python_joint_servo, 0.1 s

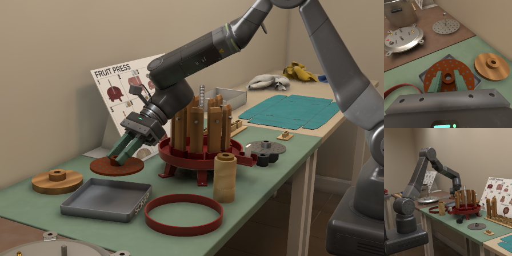R joints -16 45 74 64 43 87, 648 280 112, 31 72 -62, 92 -40 0, 29. Torso joints 378. Base. Camera -51 1274 542, 43 -86 -28, -89 -45 2
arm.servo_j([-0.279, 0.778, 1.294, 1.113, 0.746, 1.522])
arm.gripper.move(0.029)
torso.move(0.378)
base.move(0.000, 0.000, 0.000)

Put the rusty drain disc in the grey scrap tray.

arm.servo_j([-0.312, 0.848, 1.266, 1.160, 0.698, 1.485])
arm.gripper.move(0.000)
